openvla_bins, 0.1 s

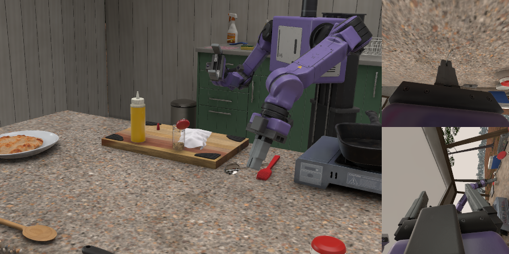R 88 -260 1650, -22 -22 -95, -14 97 -19, 94. L 157 93 1076, -36 93 -1, 60 23 -77, 2. Camera 470, 2 -96 -27

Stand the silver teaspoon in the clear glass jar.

128 128 128 128 128 128 255 124 110 130 128 128 128 0
